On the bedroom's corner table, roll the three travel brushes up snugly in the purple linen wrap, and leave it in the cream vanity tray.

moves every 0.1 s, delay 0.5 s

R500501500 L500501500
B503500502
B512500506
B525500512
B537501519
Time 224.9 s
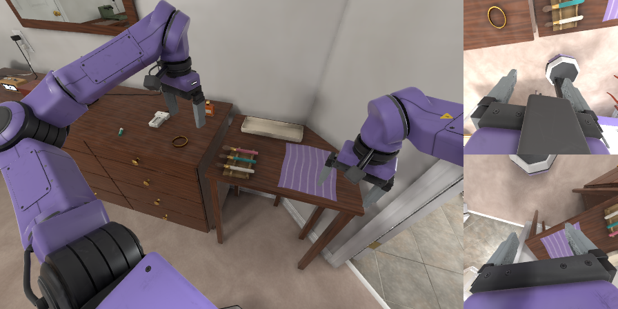C544 R572595316500600500419500558094e596525237 L472574365500600500582500442094e408552321

B547501525
R501503503 L501503503 B556501528
B562502530
B565502533
B566502532
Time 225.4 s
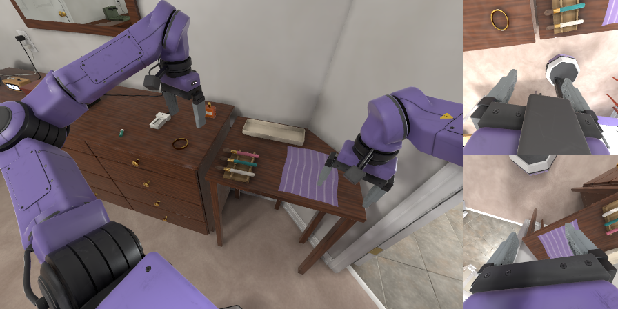C544 R572594317500600501419500558094e596525237 L473574365500600500581500442094e409552321

B564502531
B560502531
B554501527
B545501521
B534501517
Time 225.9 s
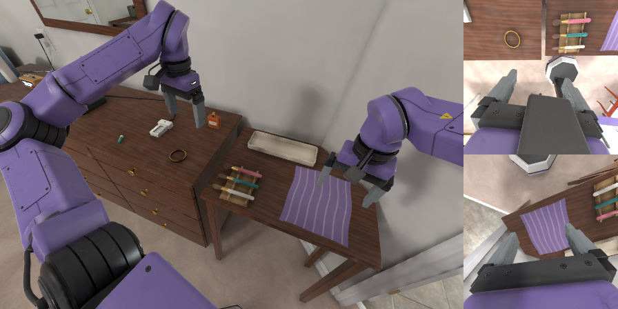C544 R572595316500600500419500558094e594525234 L472574365500600500582500442094e407552319

B523500512
L499500497
hold
hold
hold
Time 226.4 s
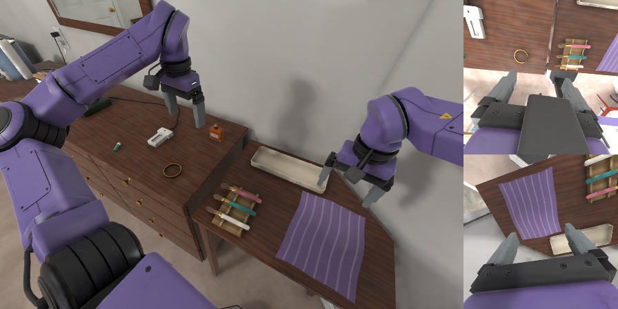C544 R571595316500600500419500558094e594525234 L472575365500600499582500442094e407552319

hold
hold
hold
R502502501501500499500
R506503505504501496500
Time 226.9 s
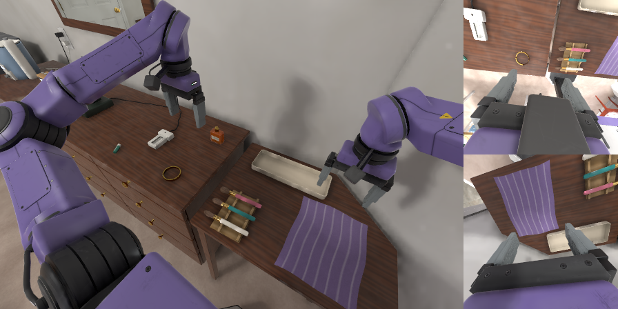C544 R572594317500600500419500558094e596525238 L473574365500600500582500442094e409552322

R511506511507501493500
R515508517511502491500e503502499
R519509523514502489500e505504500
R521508528518501487500e506505500
R520505534522500486500e505503499
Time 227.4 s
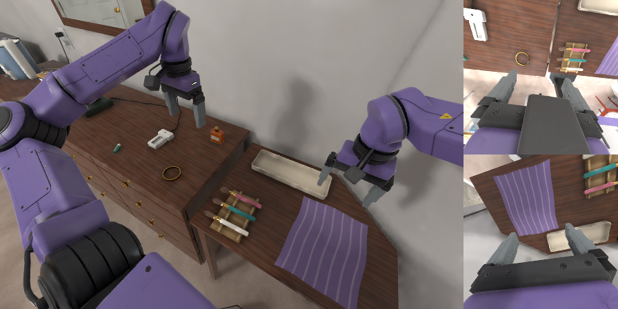C544 R572595317501600501419500558094e596525238 L473574365500600500582500442094e408552321

R515501539527498487500e505504499
R508496543530495489500e506504498
R497493545533490491500e507505498
R484489544534485495500
R472484540534480499500
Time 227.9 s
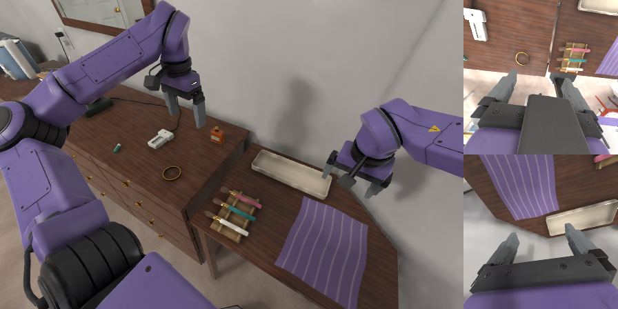C544 R580598326517596520420502560094e597526238 L473574365500600500582500442094e408552321

R466477532533474503500e516509491
R466473521531469505500e522510484
R466472506527465506500e526512478
R465478490521462505500e528514474
R464488473515459503500e528516472
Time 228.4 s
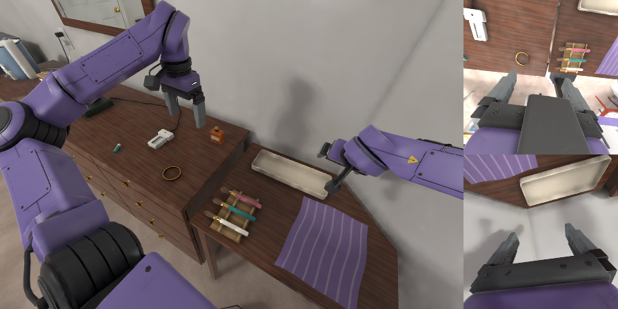C544 R580595346524573564413487547094e600529238 L473574365500600500582500442094e408552321

R464500457509458500500
R468514443503458497500e525518470
R475528432497459493500e523519470
R486542424491461488500e521519469
R499552420487464483500e518518469
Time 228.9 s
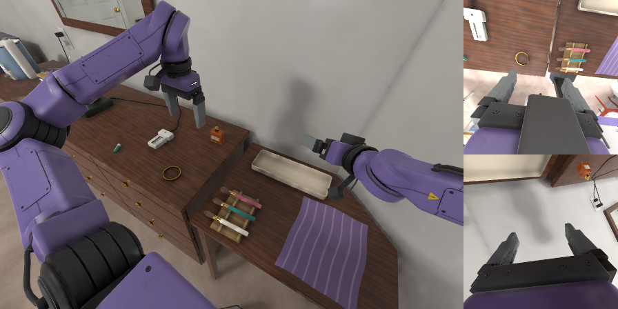C544 R564584351480541589405472491094e609534232 L473574365500600500582500442094e408552321

R513559420484469479500e515518470
R526562423483474475500e513517470
R538562428482479472500e510515473
R548557434482483470500e509515473
R555552441483487469500e507514475
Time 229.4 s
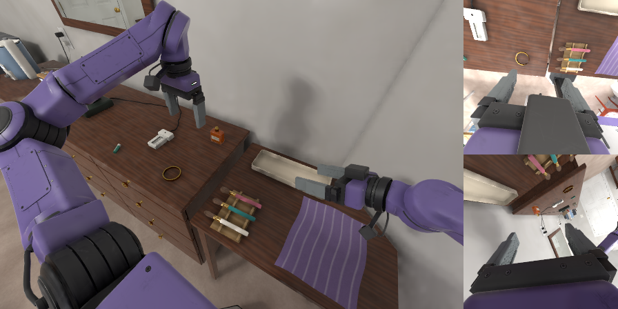C544 R552593323435545561426478437094e620542218 L473575365500600500582500442094e408552321

R558544449485491469500e505513478
R559536457487495469500e503510481
R556528464489497471500e502508484
R552521471492498474500e501508486
R545515476494499478500e501508486
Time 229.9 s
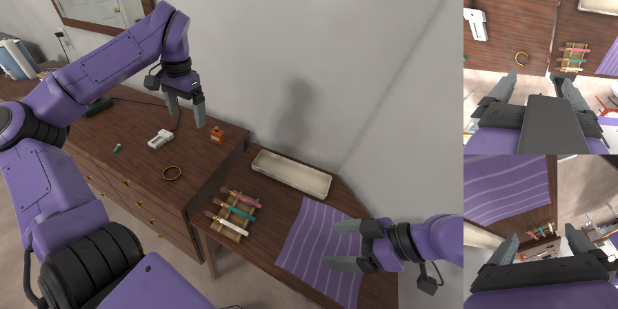C544 R566619291445581522444485418094e625550205 L473574365500600500582500442094e408552321

R537510482495500482500e501506489
R527507487496501486500e501503492
R518504492498501490500
R509503496
R504501498499500498500
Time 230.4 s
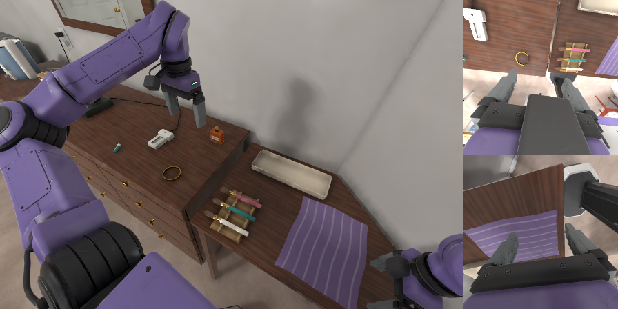C544 R591632273483598504445494417094e627556196 L473574365500600500582500442094e408552321

hold
R500501500
hold
hold
L500502500500501500500
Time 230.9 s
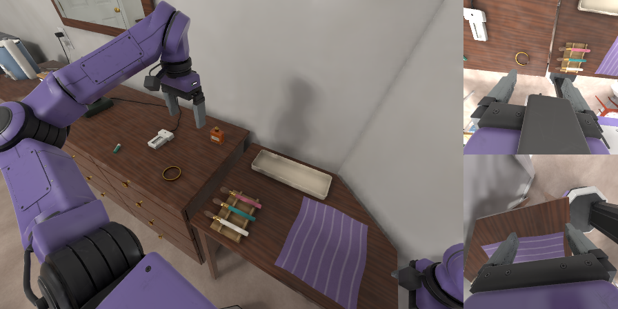C544 R601635269500600501444500417094e627558192 L473575365500600500582500442094e408552321

L501504502501504501500
L501508504503509502500
L502512507505516504500
L504517509507523505500
L506522512509531507500
L508526515510538509500e501498500
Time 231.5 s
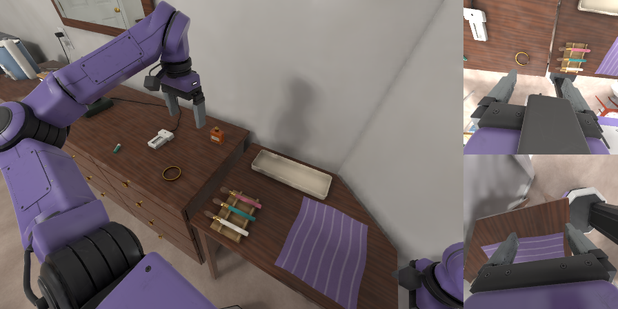C544 R601635269500600500444500417094e627558192 L473575365500600500581500442094e408552321

L511529517511544511500e502496500
L514531518512549512500e503497501
L519533519513554514500e502500502
L523535519514558515500e502501502
L528536518515561516500e502501502
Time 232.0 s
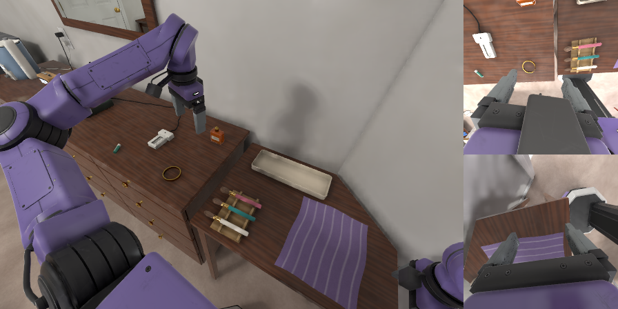C544 R601635269500600500444500417094e627558192 L474580368495599509562510422094e409553322

L534536516516562516500e502500502
L540534512518563516500e503501503
L546531508520563516500e505500504
L551528502522563515500e507496504
L556523496524562514500e510492505
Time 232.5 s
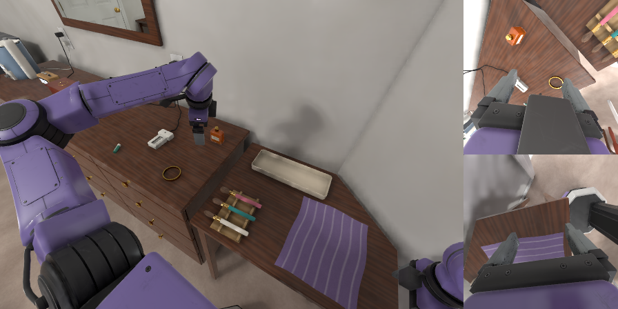C544 R601634269500600500444500417094e627558192 L481594377492594533487532406094e410552323

L561518489525560512500e515486506
L563512483525558511500e522478506
L564507477525556510500e532468505
L562503473523554510500e541460502
L555504468519550511500e548454497
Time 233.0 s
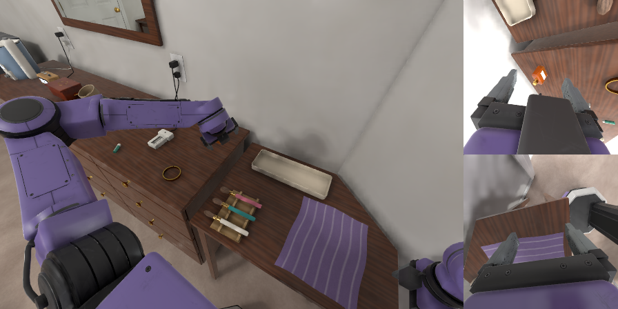C544 R601634269500600500444500417094e627558192 L499608382514581557411536470094e413551324

L545509464515547513500e553454492
L533515460511544515500e555456486
L520521458507542519500
L506526460504539522500
L494528463502536524500
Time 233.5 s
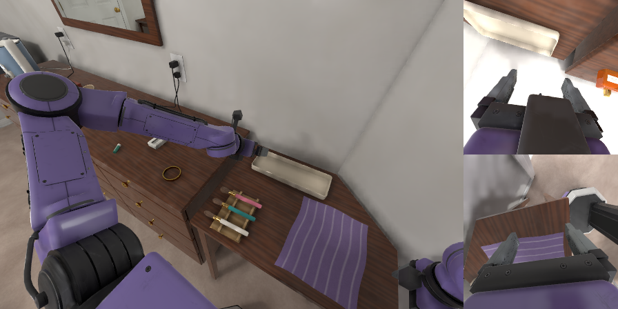C544 R601634269500600500444500417094e628558192 L526613374553565555422512561094e425539327

L483528468501532526500e551476475
L475526474500529527500e548480474
L468523480500525528500e545485473
L465518485500521527500e541489473
L465513490501517526500e536492474
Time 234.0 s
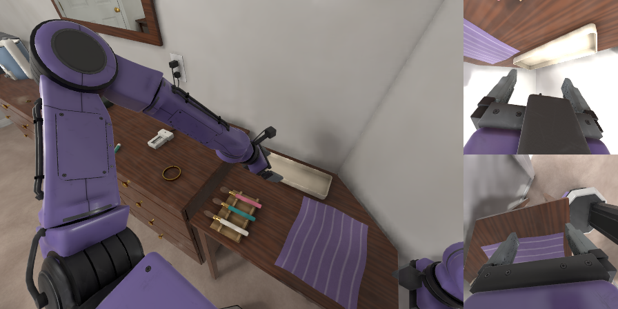C544 R601634269500600500444500417094e627558192 L540620357564573524480486597094e449522322

L467508494501514524500
R500501500 L470505497501511521500
L475502500500508517500
L480501501500506513500
L487500501500504509500
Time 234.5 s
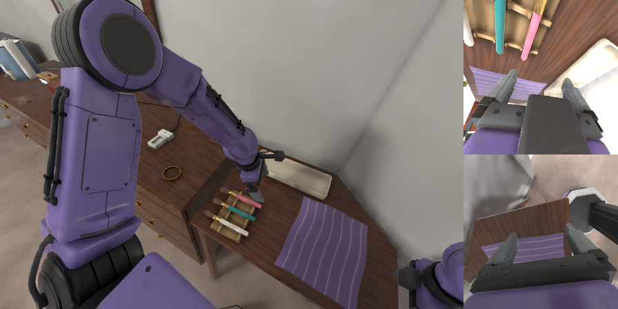C544 R601634269500600500444500417094e627558192 L529631345535594502530487595094e470514311

L492501500501502506500
hold
hold
hold
hold
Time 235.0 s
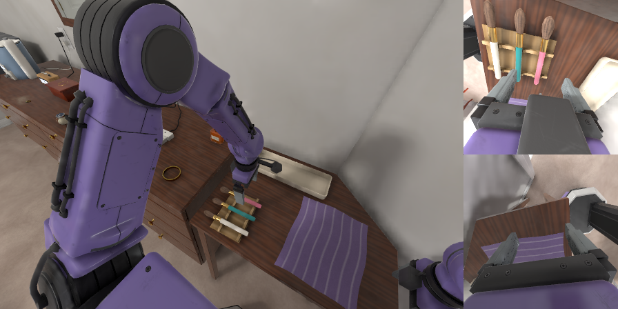C544 R601634269500600500444500417094e627558192 L516633344505600499548498588094e481513303

hold
hold
L500502500
hold
hold
hold
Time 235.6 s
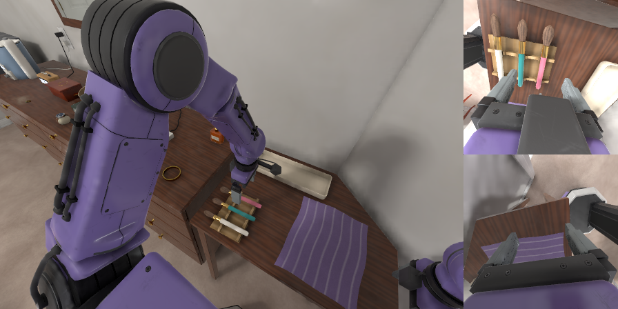C544 R601634269500600500444500417094e627558192 L514633344500600500549500587094e484513301

L502505499500500500483
L504510499499500500466
L505513498
L505514498500500499482
L505514498
L505516498500500499494
L504519499
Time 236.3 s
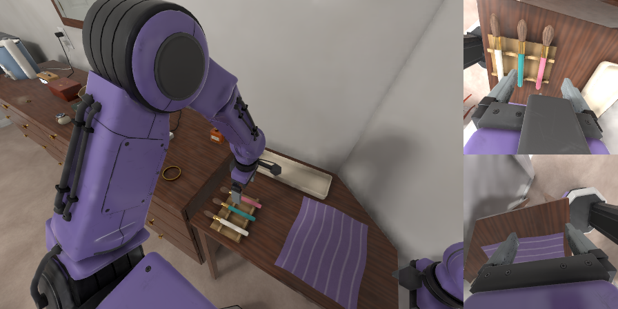C544 R601634269500600500444500417094e627558192 L514633344500600500549500587080e484513302

L503523499
L502524499
L501522500
L500515500
hold
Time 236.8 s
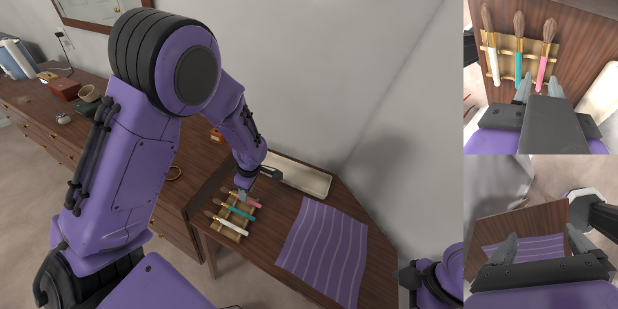C544 R601634269500600500444500417094e627558192 L517639343500600500549500587036e487516305

hold
L500501500500500500464
L500501500
hold
hold
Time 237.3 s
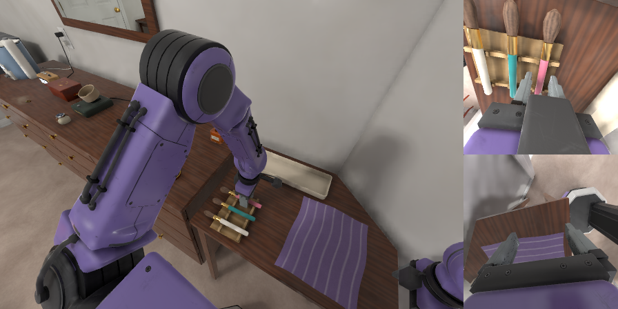C544 R601634269500600500444500417094e627558192 L518648343501600499549500587036e491522309

hold
hold
L500491500
L500481499500501500500
L505471496500509500500
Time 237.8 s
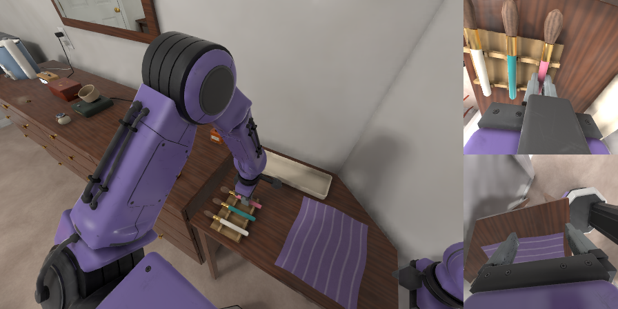C544 R601634269500600500444500417094e627558192 L518648343501600499549500587014e491522309

L510469491500518500500e485481485
L516477487500528501500e487486490
L519489485500534501500e492493497
L521498484500538501500e497499501
L522502484500539500500e499501503
L522502483499539500500e500503504
L522502483499539500500
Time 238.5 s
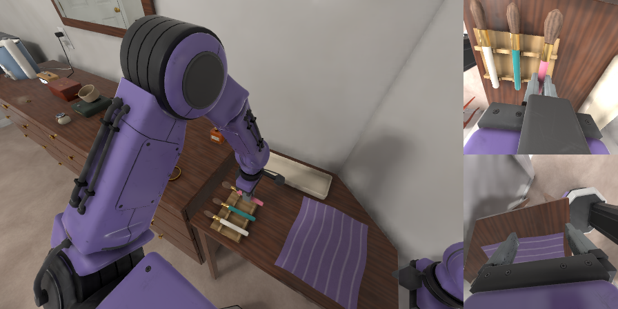C544 R601634269500600500444500417094e627558192 L519640341501600500557500582014e488517305

L522503483500539500500
L522503483500539499500
L523503483500539499500
L522502483500539500500
L522503483500539500500
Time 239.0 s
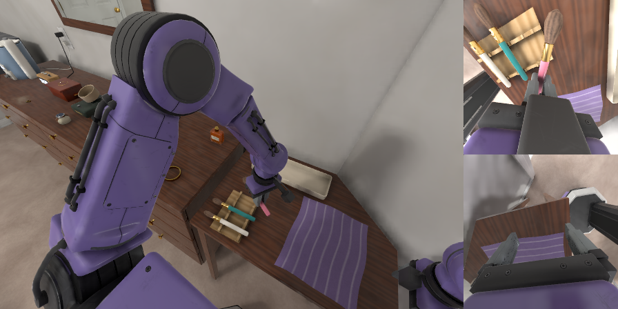C544 R601634269500600500444500417094e627558192 L528637334500600500593500537014e487516305

L522503483500539500500
L522503483500539500500e503510511
L522502483500539500500
L522502483500539500500
L522502483500539500500
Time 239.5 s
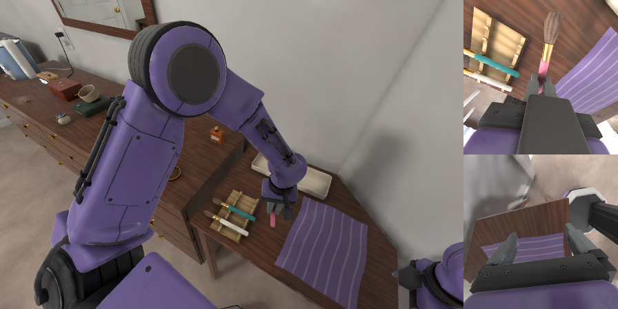C544 R601634269500600500444500417094e627558192 L538638326500600500597500477014e489519307

L522503482500539500500
L522503483500539499500
L522503483500539500500
L522502483500539500500
L522502483500539500500e508517509
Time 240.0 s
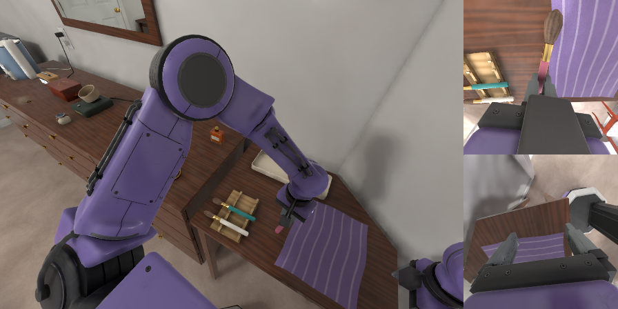C544 R601634269500600500444500417094e627558192 L548638319499600500566500425014e491524311

L522503483500539500500
L522505483500539500500
L521509484500538499500
L518519486500531499500
L513528490500522499500
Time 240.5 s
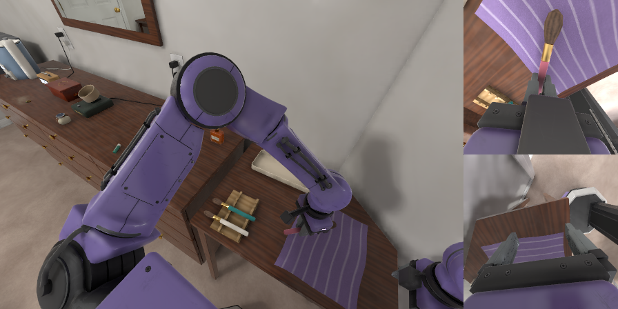C544 R601634269500600500444500417094e627558192 L558639311499600500510500400014e496530314

L507532494500512500500
L503529498500505500510
L500519500500501500509e504511502
L499509500
hold
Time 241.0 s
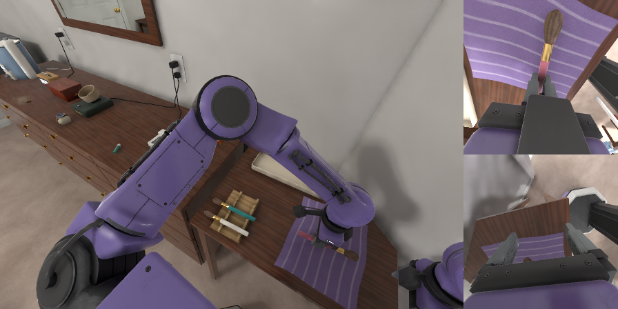C544 R601635269500600500444500417094e627558192 L568642304500600501453500412014e501539317

hold
hold
hold
hold
L500491500
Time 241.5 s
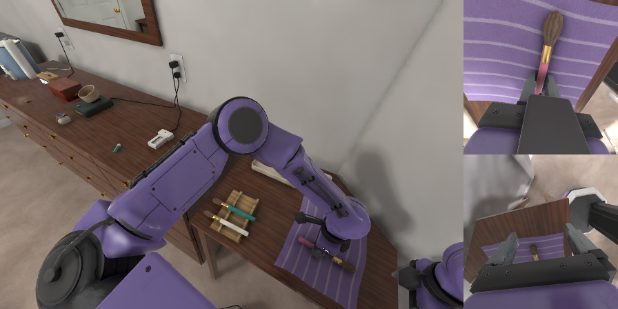C544 R601635269500600500444500417094e627558192 L569652302499600500443500418024e505547317

L498481501500500500503
L491469504
L481466509500500500504
L466473516500499500500e463473514
L453485523500498500504
L445494526
L443498527500497501500
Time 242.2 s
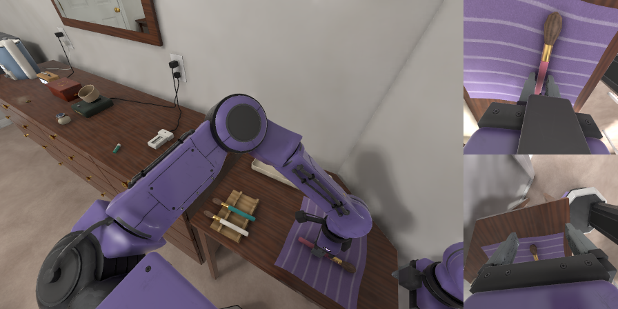C544 R601634269500600500444500417094e627558192 L569649302500600501444500417026e504545317

L442498527500497501500e448487514
L443498527500497501500
L443498527
L443499527500498501503
L444499526500498501500e442498505
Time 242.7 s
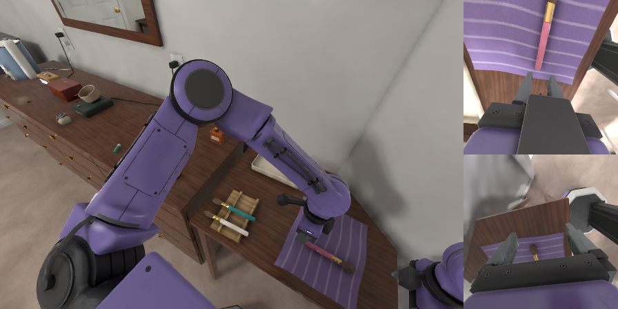C544 R601635269500600500444500417094e627558192 L554639310501600501445501417034e489534323

L447499524500497501500
L456499520
L466500515
L481500509500499501500
L491501504
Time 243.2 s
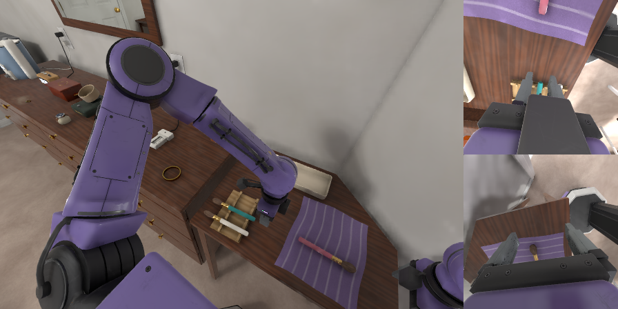C544 R601634269500600500444500417094e627558192 L529637322500600501448501415037e465529328

hold
hold
hold
L499508501
L499516501
